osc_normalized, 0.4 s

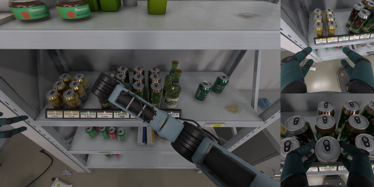R 567 101 148, 70 -3 -71, -4 -100 1, 51, tips 19 -33 130, 19 35 131, -19 35 131, -19 -34 131. L 350 429 207, 70 -10 -71, -14 -99 0, 76, tips 18 46 131, 19 -46 131, -19 -46 131, -19 46 131. Base. Head 0 45. Camera 132 2 557, 71 0 -71, 0 -100 0

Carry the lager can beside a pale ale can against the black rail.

[0.005, -0.003, 0.003, 0.000, 0.000, 0.000, 0.06, 0.006, -0.108, 0.019, -0.006, 0.176, 0.038, -0.006, 0.177, 0.038, -0.006, -0.175, 0.044, 0.003, 0.001, -0.001, 0.000, 0.000, 0.000, -0.35, 0.000, 0.000, 0.000, 0.000, 0.000, 0.000, 0.000, 0.000, 0.000, 0.000, 0.000, 0.000, 0.000, 0.000, 0.000, 0.000, 0.000]
